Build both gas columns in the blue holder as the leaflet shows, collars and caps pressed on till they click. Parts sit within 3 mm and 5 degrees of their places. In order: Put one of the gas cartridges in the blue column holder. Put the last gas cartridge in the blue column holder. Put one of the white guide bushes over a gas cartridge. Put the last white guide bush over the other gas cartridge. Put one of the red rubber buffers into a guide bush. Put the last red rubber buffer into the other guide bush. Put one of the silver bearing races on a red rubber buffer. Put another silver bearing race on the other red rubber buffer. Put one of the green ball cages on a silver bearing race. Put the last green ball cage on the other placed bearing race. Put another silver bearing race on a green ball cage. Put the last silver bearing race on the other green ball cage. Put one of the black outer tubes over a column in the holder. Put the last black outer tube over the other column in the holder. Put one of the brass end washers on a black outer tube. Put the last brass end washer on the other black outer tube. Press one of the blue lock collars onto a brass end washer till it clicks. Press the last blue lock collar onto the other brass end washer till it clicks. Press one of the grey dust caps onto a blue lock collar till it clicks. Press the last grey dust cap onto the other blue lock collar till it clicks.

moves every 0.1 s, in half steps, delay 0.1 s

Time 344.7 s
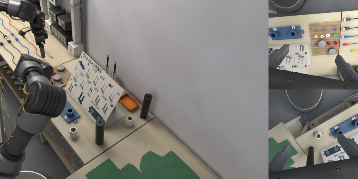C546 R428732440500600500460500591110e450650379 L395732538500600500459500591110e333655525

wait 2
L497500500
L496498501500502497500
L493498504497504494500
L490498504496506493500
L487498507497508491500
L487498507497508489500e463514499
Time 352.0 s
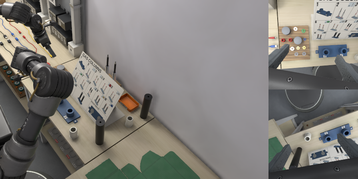C546 R420732452501600501448500585110e453650397 L411732543532594516544500410110e327672538

R586504450506570497500 L590516533504494493497
R594504445506582497500 L600518537504494493500
R596504444507588496500 L604518538506494492491e585500496
R593504443509590497500 L604518538506494492500
R593504443509588497500e546512422 L601518538506494492490
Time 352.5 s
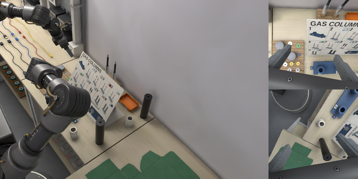C546 R442733438505600504514495599110e468653382 L435736552536591520549500413101e346672539

R594504442510588499500e530502413 L601518538506494492500
R594502445510588499500e521500413 L603518540507494490486
R593502443511588500500e524510416 L603518540507494490500
R594504445514588500500e515508415 L603518540507494490482
R596504444514588500500e513510418 L604518541507494490500
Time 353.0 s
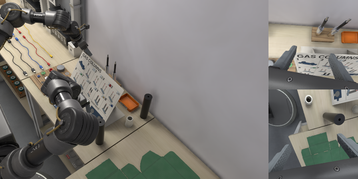C546 R466734423510599508581487557110e477655360 L461741562541587526553500415070e370676535

R594502445514588500500e517520425 L601518538506494492478
R593502443516588502500e517524428 L598518538506494492500
R594504445517586503500e507518429 L594516537506494492486
R594504445518586505500e505520434 L577512531506494492500
R591502445518586505500 L556508521
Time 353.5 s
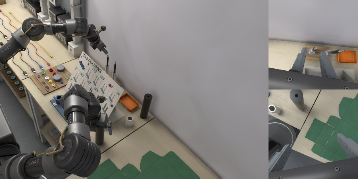C546 R491735408515598512597487481110e481660340 L487746571545584532558500418031e395687525

R591502445518584505500 L529502513
R587502449517578503500 L511500506503500497500
R569502459514562503500
R549500472510544502500
R526500486506524500500
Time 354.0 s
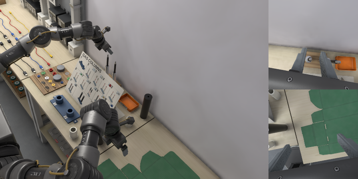C546 R512736395520597515564499423110e484669326 L492747573547582534558500419031e404693520

R510500496
hold
hold
hold
hold
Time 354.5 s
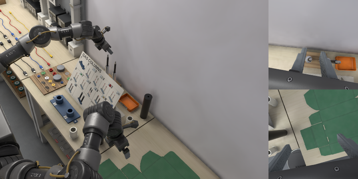C546 R514736394521597515559500419110e485670324 L492747573547582534558500419031e404693520

L499526499
L499552499
L497576500
L497582500
L499578499
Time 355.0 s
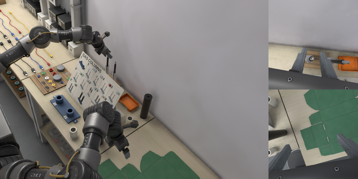C546 R514736394521597515559500419110e485670324 L492758573547582534558500419031e403697523

L497562500
L499536499
hold
hold
L500500500500498500469
L500500500
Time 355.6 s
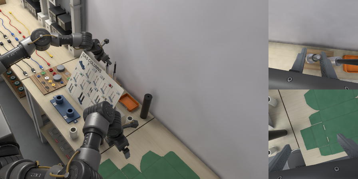C546 R514736394521597515559500419110e485670324 L492769573547582534558500419031e402703527

L500500500500500500500
hold
hold
hold
hold
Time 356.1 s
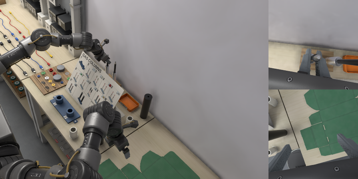C546 R514736394521597515559500419110e485670324 L492769573547582534559500419012e402703527

hold
L499474499
L499450499
L500434500
L499434499
L496438496501502499500
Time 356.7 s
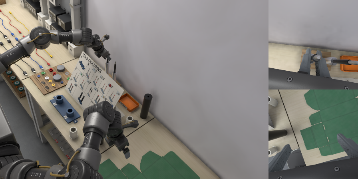C546 R515736394521597515559500419110e485670324 L492760573546582534559500419012e402700525

L494436494501504499500
L486424488500512500500
L479406481500518500500
L474394476500522500500
R497498497 L471392473500524500500
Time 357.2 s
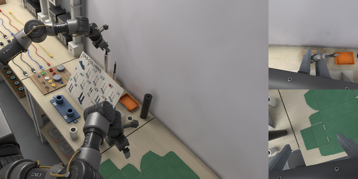C546 R515736394521597515559500419110e485670324 L489741570549582529551500414012e398689524

L471392473501524499500
L469394471501526499500
L468402473499524499500
L469412474499522499500
L468424473500522500500
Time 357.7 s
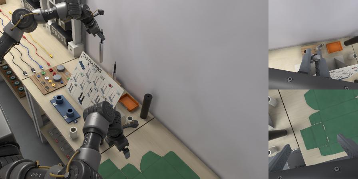C546 R514736394521597515559500419110e485670324 L481715563555582517531500405012e388673521

L465434470501522499500
L460446464501522499500
L453458457500524500500
L446480452500526500500
L443498450500526500500
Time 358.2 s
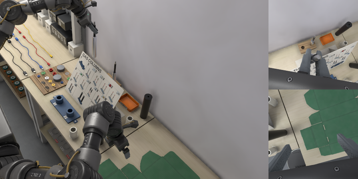C546 R514736394521597515559500419110e485670324 L470701554557582506511500401012e377664521

L443520452500524500500
L443534452499522501500
L444548451497524500500
L441560448499524501500
L439570445499526501500
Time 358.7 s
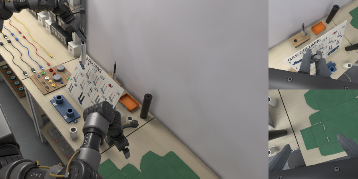C546 R514736394521597515559500419110e485670324 L456709541557582494489500401012e356665531

L437576447499526501500e433540537
L436580445499526501500e436542534
L437582447499526501500e443544530
Re496494501 L440580447499526501500
L440582450499524501500
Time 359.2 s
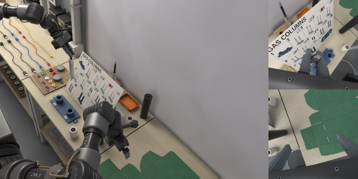C546 R514736394521597515559500419110e485670324 L440729528554582481467500406012e339676541

L444576454500522500500
L447570457500520500500
L454560461499520501500
L458556463499518501500
L465548470500514500500
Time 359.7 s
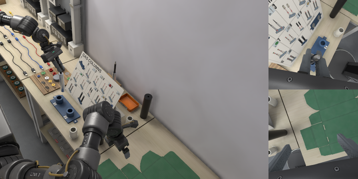C546 R514736394521597515559500419110e484670324 L426748517550582471450500413012e330688547

L471540475501512501500
L480522486e493504501
hold
hold
hold
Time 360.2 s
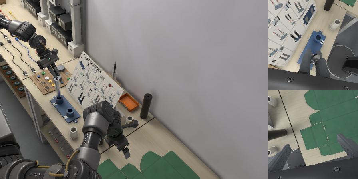C546 R514736394521597515559500419110e484669324 L421755512547582468444500417012e327692549

L500506500
L500514500
L500518500
L500520500
L500528500
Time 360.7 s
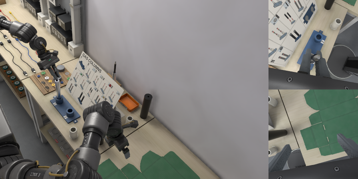C546 R514736394521597515559500419110e484669324 L421759513547582468444500417012e327693549

L500538500
L500540500
L500536500
L500522500
hold
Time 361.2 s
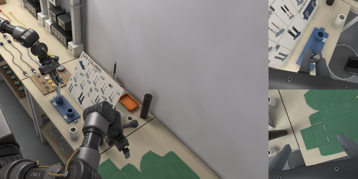C546 R514736394521597515559500419110e484669324 L422768512547582468444500417012e329698551

L497500500500500500500
hold
L500500500
L500502500500500500520
hold
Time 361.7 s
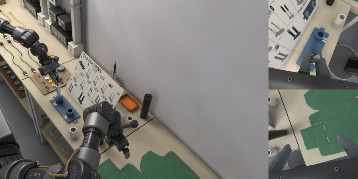C546 R514736394521597515559500419110e484669324 L421768512548582468444500417012e329699551

hold
hold
Le504490496
hold
Le504478493
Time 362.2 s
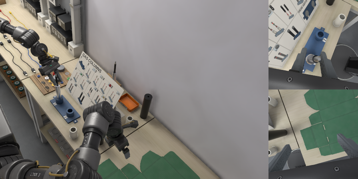C546 R514736394521597515559500419110e484670324 L421769512548582468444500417032e329698551

L500500500e504470490
L493486504e490484493
L481468512e467508498
L467448521e453512495
L460436525e446502491
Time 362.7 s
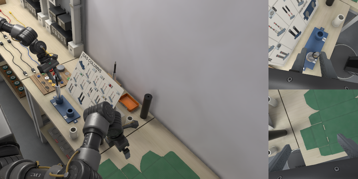C546 R515736394521597515559500419110e484670324 L419764514548582468444500417032e326695550

L470424532500496500500
L488418537501492501500
L515412544501484501500
L540410550499478501500
L557410556499474501500e540442484
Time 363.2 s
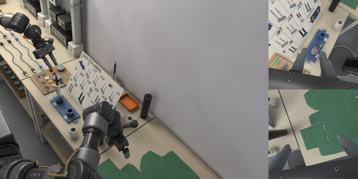C546 R514736394521597515559500419110e484669324 L416743524550582472451500413032e317692547

L563414556500472500500e550438480
L571420556503470500500
L581430558501468499500
L592448558500468500500
L602464557500470500500
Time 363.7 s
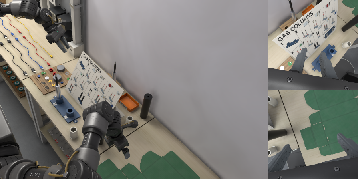C546 R514736394521597515559500419110e484670324 L435723538556582486476499403032e331677542

L608482551501470499500
L611494548501470499500e609482475
L612500547503472500500
L614500546503472500500
L614504546501470499500
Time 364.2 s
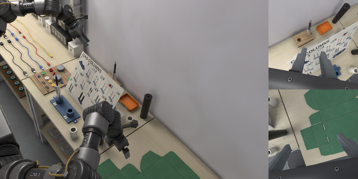C546 R514736394521597515559500419110e484669324 L463719551557582500501499400032e359671535

L612504547501470499500
L610510547501470499500
L604520541501468499500e650552419
L600536531503466500500e646576412
L592554517504464499500e626596420
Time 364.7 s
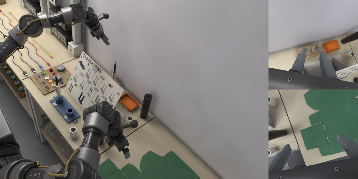C546 R514736394521597515559500419110e484669324 L491722562555582515528499404032e396678518

L575576500503462497500e586586445
L550592488501464499500e553566465
L527592482501470499500e530546479
L510578479501478499500e511524495
L502554482501486501500e500508506
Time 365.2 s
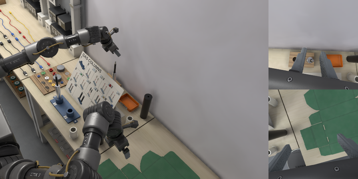C546 R514736394521597515559500419110e484670324 L505742560548582531555499416032e416697505

L499524490501492501500
hold
hold
L499500501
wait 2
L499500501
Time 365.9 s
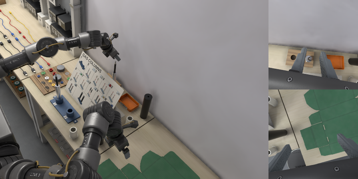C546 R514736394521597515559500419110e484669324 L505747558546582534559500419032e417698505

hold
L499500501
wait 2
L500526500
L499554499
L499576499
L500580500
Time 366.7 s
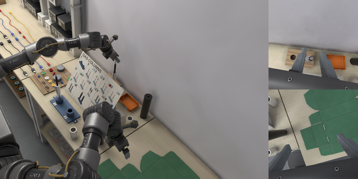C546 R514736394521597515559500419110e484670324 L505752558546582534559500419032e415699508

L500578500
L500562500501500499500
L499536499
hold
hold
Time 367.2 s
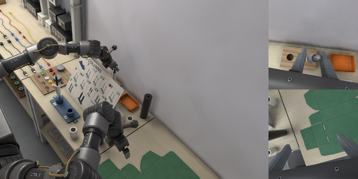C546 R515736394521597515559500419110e484669324 L505769558547582534559500419032e414706514

hold
L500500500500500500468
hold
hold
hold
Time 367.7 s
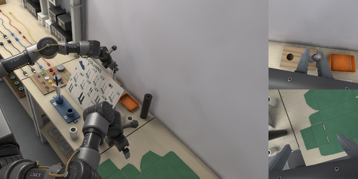C546 R514736394521597515559500419110e484669324 L505769558547582534559500419012e413706514

hold
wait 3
L500476500
L500450500
L500434500
L499432499
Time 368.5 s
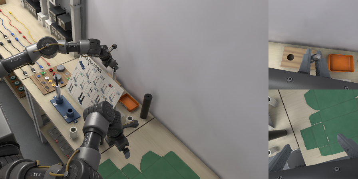C546 R515736394521597515559500419110e484669324 L505765558546582534559500419012e414704513

L496436496
L494436494e502474484
L489424486500496500500e499464482
L482406478500492500500
L478392471501490499500
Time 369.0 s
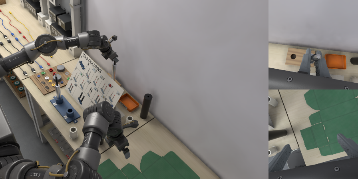C546 R515736394521597515559500419110e484670324 L504749557546582534560500420012e414696508

L475392468501490499500
L475390468499488499500
L474394470499488499500
L474404470501490499500
L474414470503490500500
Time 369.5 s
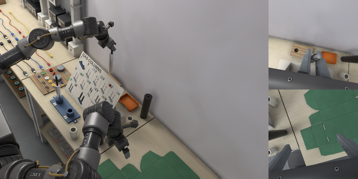C546 R514736394521597515559500419110e484669324 L497721549543582538567500426012e412682499

L472424468500490500500e489458463
L469434466500490500500e475450474
L462446461500490500500e455438491
L457460455500490500500e443438502
L450478451500490500500e435440519
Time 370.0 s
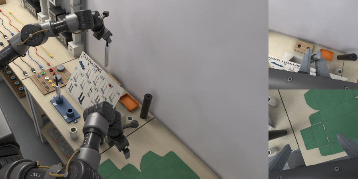C546 R515736394521597515559500419110e484670324 L490703540539582542573500432012e407669491

L446500447500490500500e432446522
L446518447500490500500e435452519
L448534450499490501500e446464516
L449548447499490501500e456472512
L447560445499490501500e464480509
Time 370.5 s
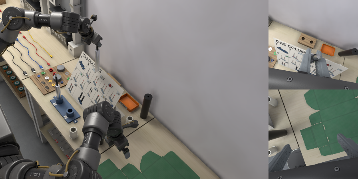C546 R514736394521597515559500419110e484669324 L476705528536581546579500439012e391655496

L444570443499490501500e474488511
L442574443499490501500e483490503
L442578443499490501500e492490491
L443580441499488501500e502496490
L444580443500488503500e514506492
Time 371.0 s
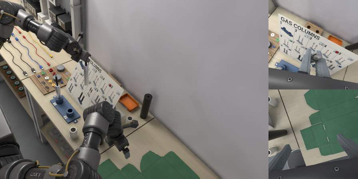C546 R514736394521597515559500419110e484670324 L462723514532581549584499446012e384652498

L447580445500490503500e524512490
L450576451499490501500e528514489
L455568454499490501500e527504474
L458562457499492501500e526498458
L462554461501492501500e527502462
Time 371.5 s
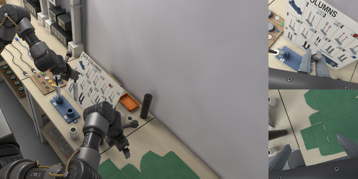C546 R514736394521597515559500419110e484669324 L449744500527582551589499455012e390654495

L467546466e527510474
L474540473499496501500e524512479
L483522486499496501500e514508489
L492506494e507504496
hold
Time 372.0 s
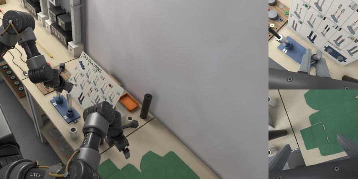C546 R515736394521597515559500419110e484669324 L441755493524582552591500459012e396656488

hold
hold
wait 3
L500496497
hold
hold
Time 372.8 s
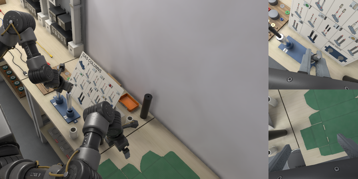C546 R514736394521597515559500419110e484669324 L441755492523582552591500459012e396656488

hold
L499506501
L499514501
L497520503
L499522501
L497528500
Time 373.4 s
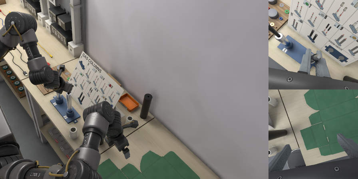C546 R514736394521597515559500419110e484669324 L441758493523582552591500459012e398658488

L497536500
L497540500
L499536499e524524493
L499522499e516514493
Le504504496
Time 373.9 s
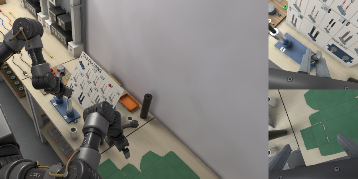C546 R515736394521597515559500419110e484670324 L441768493524582552591500459012e404664489

hold
hold
R505500526503496497500 L499502501499500501520
R511502551506490494500 L499500499
R516510577509484492500 L495484489
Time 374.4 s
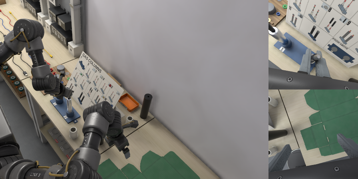C546 R515736395522596516559500420110e484669325 L441768493524582553591500459012e405664488

R518520594511482489500 L489464477
R520534601514480486500 L485446467
R520542601517478486500e529522550 L481438463
R521548599516478488500 L474434470499504501500
R520552598516478488500 L463438488497506503500
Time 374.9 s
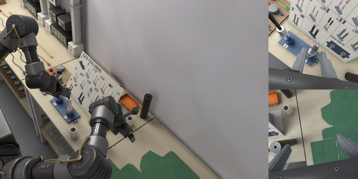C546 R520742419527592529572501431110e491672338 L438759487524582552591500459032e399657484

R517554601517478489500 L450450526493512504500e413460551
R518556599519478488494 L438462560490518507500e394472592
R517558598519478488500 L432468577489520508500e379486614
R515560594517480489487 L431470578487520510500e374500614
R516566588519478490500 L432468577487520510500e364512610
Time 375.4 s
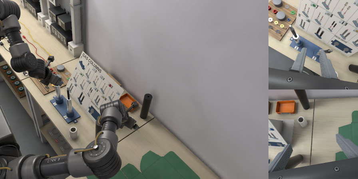C546 R525757444529584547584501446104e499683352 L425746494526586544586501448032e376648499

R514570584519478490489 L435470577489520508500e360526600
R513574579519478490500 L442472581489520508500
R513574577520478492489 L449474585490522510500
R512576572520480492500 L460478594490522510500
R510574565518482493493 L472484597490522510500e423552547
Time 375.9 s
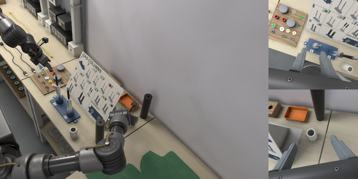C546 R529775466524573564593501464075e505702363 L409738516526592529574500433032e341656525

R509562550514484495500 L483490597490520510500
R505546534511488495500 L493492593493520510500
R503524517507494496500 L499496576494516508500
L503498555496512507500
L504500530
